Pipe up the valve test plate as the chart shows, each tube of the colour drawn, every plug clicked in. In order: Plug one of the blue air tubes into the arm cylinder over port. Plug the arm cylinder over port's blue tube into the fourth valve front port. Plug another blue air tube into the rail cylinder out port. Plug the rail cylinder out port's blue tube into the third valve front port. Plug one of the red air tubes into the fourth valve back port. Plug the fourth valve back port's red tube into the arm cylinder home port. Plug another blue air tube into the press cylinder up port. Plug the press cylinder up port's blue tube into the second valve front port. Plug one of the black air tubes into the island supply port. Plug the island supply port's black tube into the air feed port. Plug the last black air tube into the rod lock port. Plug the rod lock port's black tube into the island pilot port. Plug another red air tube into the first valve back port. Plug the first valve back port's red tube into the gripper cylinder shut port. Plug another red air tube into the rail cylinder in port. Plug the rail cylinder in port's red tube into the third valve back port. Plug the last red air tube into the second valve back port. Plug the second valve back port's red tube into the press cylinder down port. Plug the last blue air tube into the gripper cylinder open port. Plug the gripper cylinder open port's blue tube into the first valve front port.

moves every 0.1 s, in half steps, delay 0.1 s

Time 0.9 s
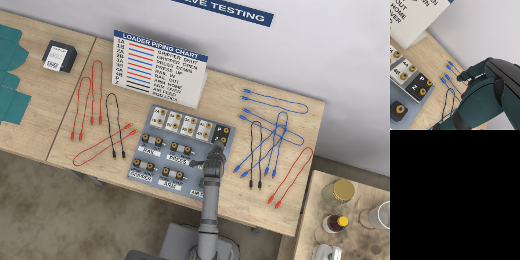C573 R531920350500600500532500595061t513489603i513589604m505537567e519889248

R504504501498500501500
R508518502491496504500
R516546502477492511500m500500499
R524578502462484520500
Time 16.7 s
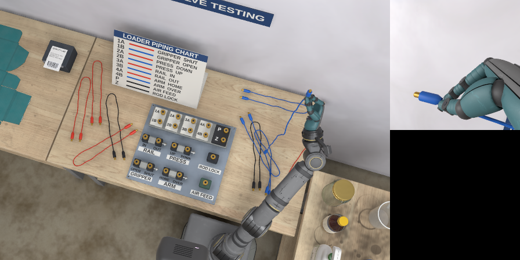C573 R593811366441428537553500585000t516531605i515544606m505538552e564895282

hold
hold
hold
hold
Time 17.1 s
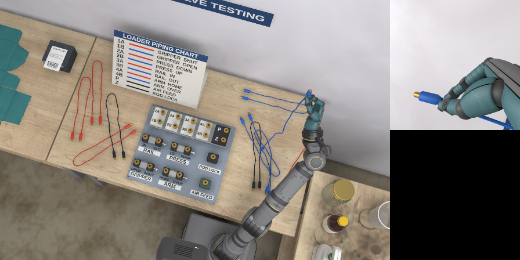C573 R593811366441428537553500585000t516531605i515544606m505538552e564895282

hold
hold
hold
hold
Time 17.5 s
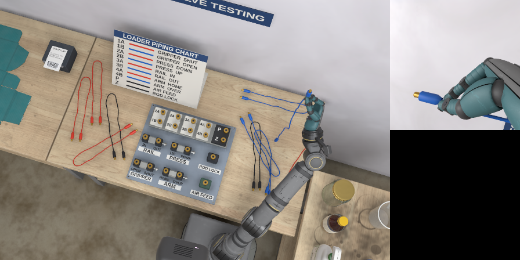C573 R593811366441428537553500585000t516531605i515544606m505538552e564895282

hold
hold
hold
hold
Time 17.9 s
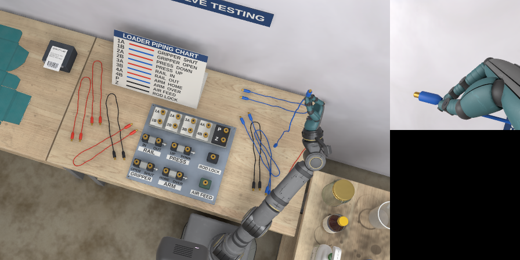C573 R593811366441428537553500585000t516531605i515544606m505538552e564895282

hold
hold
hold
hold
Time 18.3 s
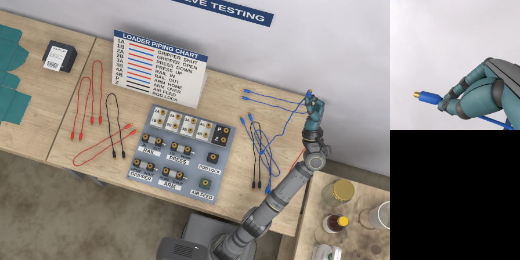C573 R593811366441428537553500585000t516531605i515544606m505538552e564895282

hold
hold
hold
hold
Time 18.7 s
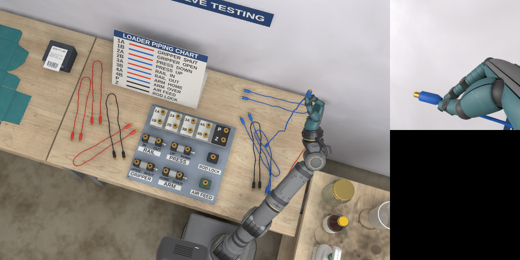C573 R593811366441428537553500585000t516531605i515544606m505538552e564895282

hold
hold
hold
hold
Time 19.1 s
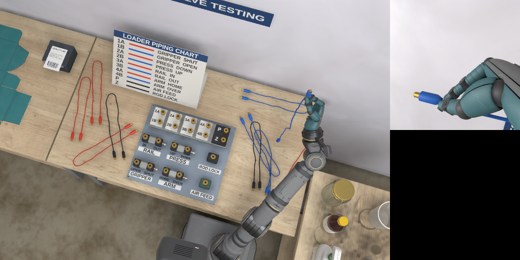C573 R593811366441428537553500585000t516531605i515544606m505538552e564895282

hold
hold
hold
hold
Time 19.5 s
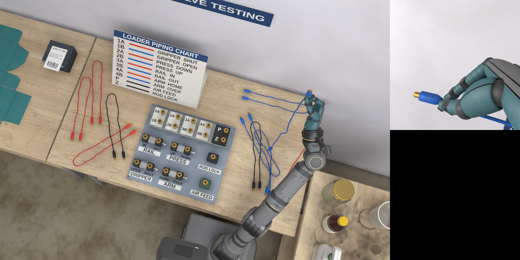C573 R593811366441428537553500585000t516531605i515544606m505538552e564895282

hold
hold
hold
hold
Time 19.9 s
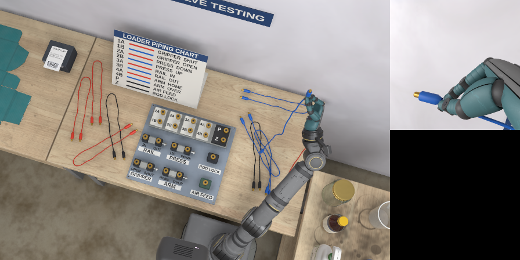C573 R593811366441428537553500585000t516531605i515544606m505538552e564895282

hold
hold
hold
hold
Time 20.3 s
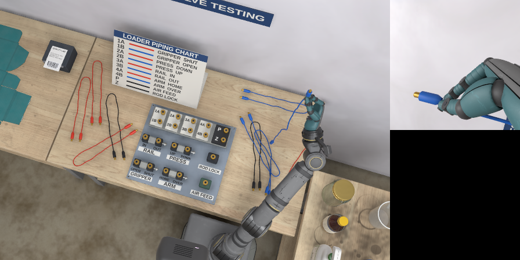C573 R593811366441428537553500585000t516531605i515544606m505538552e564895282

hold
hold
hold
hold
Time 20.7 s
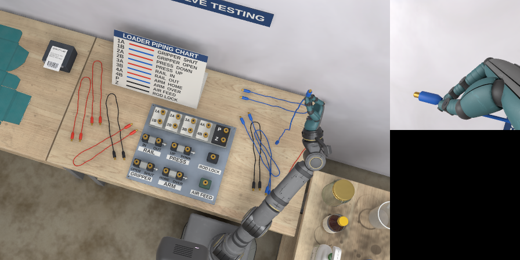C573 R593811366441428537553500585000t516531605i515544606m505538552e564895282

hold
hold
hold
hold
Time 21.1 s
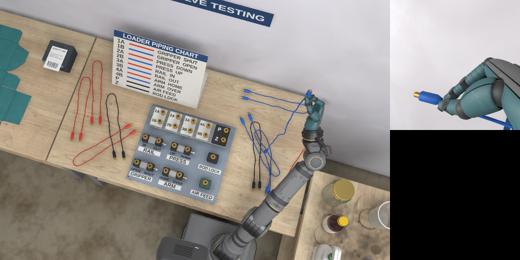C573 R593811366441428537553500585000t516531605i515544606m505538552e564895282

hold
hold
hold
hold
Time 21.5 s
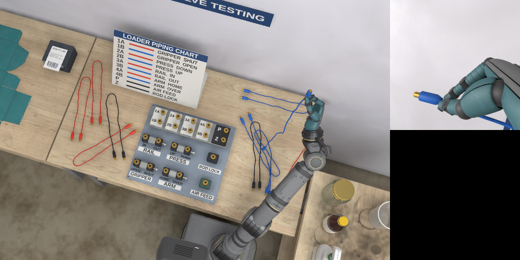C573 R593811366441428537553500585000t516531605i515544606m505538552e564895282

hold
hold
hold
hold
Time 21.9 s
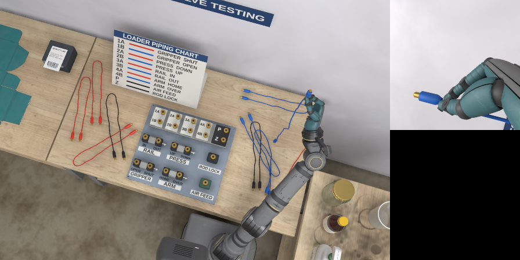C573 R593811366441428537553500585000t516531605i515544606m505538552e564895282

hold
hold
hold
hold
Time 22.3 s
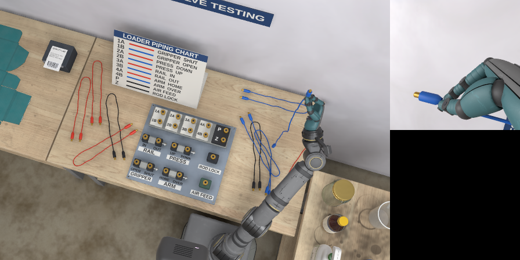C573 R593811366441428537553500585000t516531605i515544606m505538552e564895282

hold
hold
hold
hold
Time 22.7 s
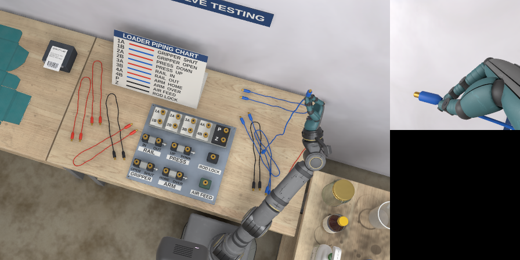C573 R593811366441428537553500585000t516531605i515544606m505538552e564895282

hold
hold
hold
hold
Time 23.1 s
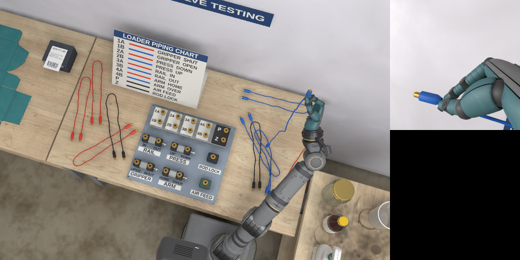C573 R593811366441428537553500585000t516531605i515544606m505538552e564895282

hold
hold
hold
hold
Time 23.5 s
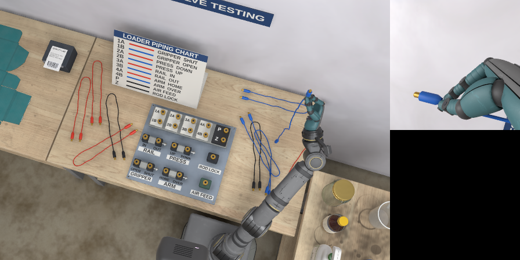C573 R593811366441428537553500585000t516531605i515544606m505538552e564895282

hold
hold
hold
hold
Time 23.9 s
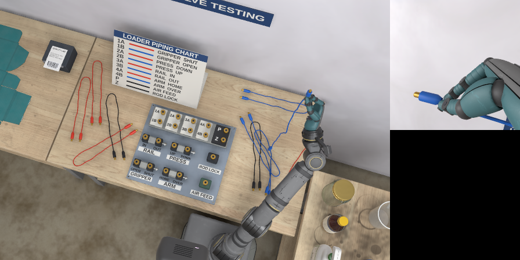C573 R593811366441428537553500585000t516531605i515544606m505538552e564895282

hold
hold
hold
hold
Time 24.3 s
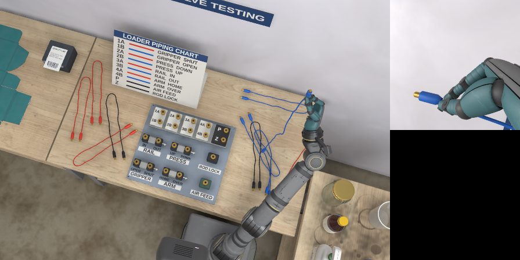C573 R593811366441428537553500585000t516531605i515544606m505538552e564895282

hold
hold
hold
hold
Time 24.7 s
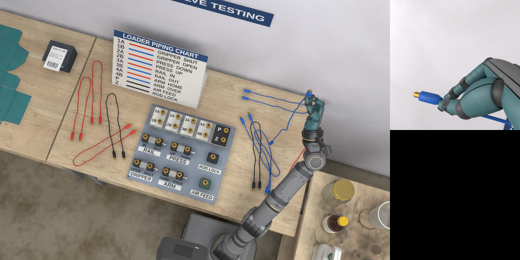C573 R593811366441428537553500585000t516531605i515544606m505538552e564895282

hold
hold
hold
hold
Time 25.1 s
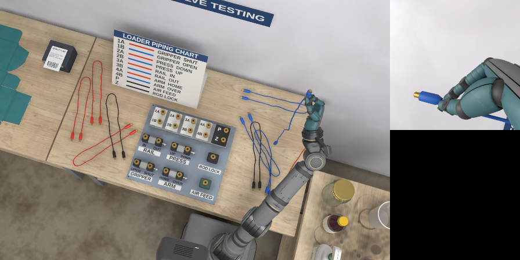C573 R593811366441428537553500585000t516531605i515544606m505538552e564895282

hold
hold
hold
hold
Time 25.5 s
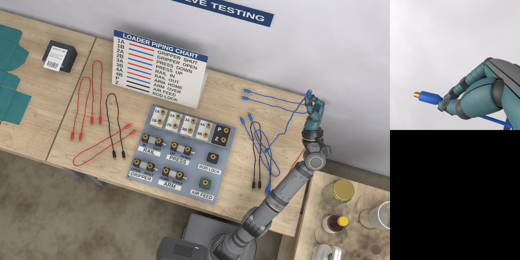C573 R593811366441428537553500585000t516531605i515544606m505538552e564895282

hold
hold
hold
hold
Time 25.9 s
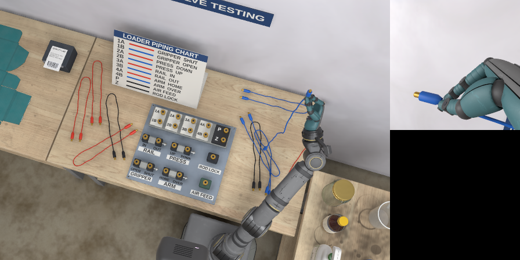C573 R593811366441428537553500585000t516531605i515544606m505538552e564895282

hold
hold
hold
hold
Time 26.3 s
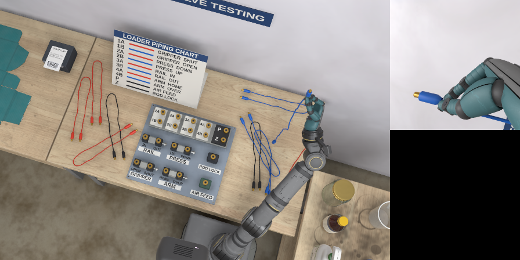C573 R593811366441428537553500585000t516531605i515544606m505538552e564895282

hold
hold
hold
hold
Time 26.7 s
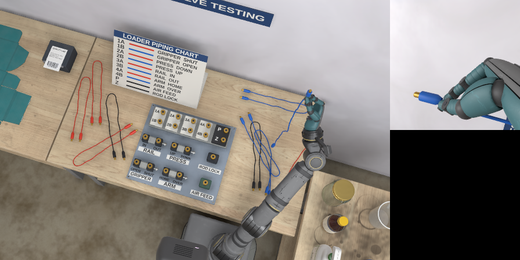C573 R593811366441428537553500585000t516531605i515544606m505538552e564895282

hold
hold
hold
hold
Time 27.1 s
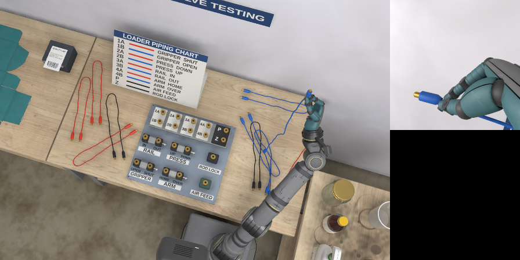C573 R593811366441428537553500585000t516531605i515544606m505538552e564895282

hold
hold
hold
hold
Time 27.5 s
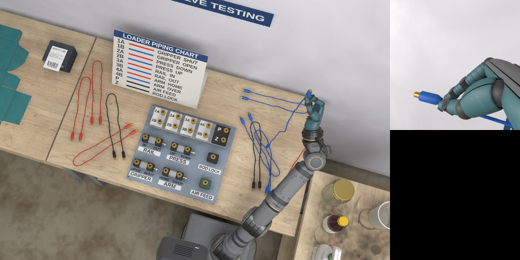C573 R593811366441428537553500585000t516531605i515544606m505538552e564895282

hold
hold
hold
hold
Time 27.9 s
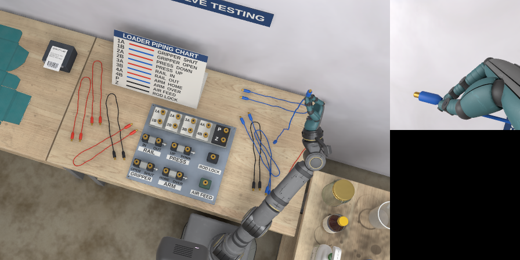C573 R593811366441428537553500585000t516531605i515544606m505538552e564895282

hold
hold
hold
hold
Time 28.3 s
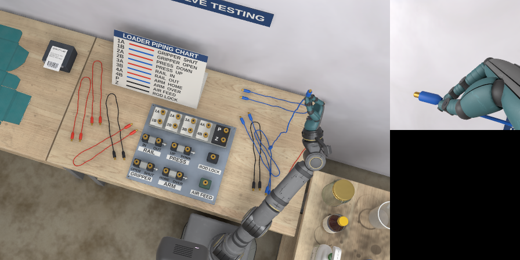C573 R593811366441428537553500585000t516531605i515544606m505538552e564895282

hold
hold
hold
hold
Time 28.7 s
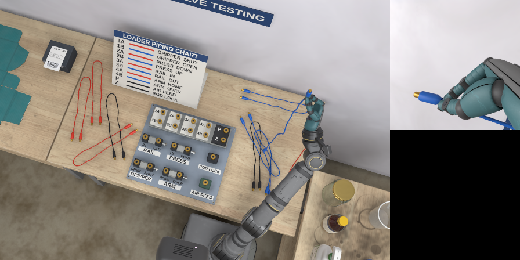C573 R593811366441428537553500585000t516531605i515544606m505538552e564895282

hold
hold
hold
hold
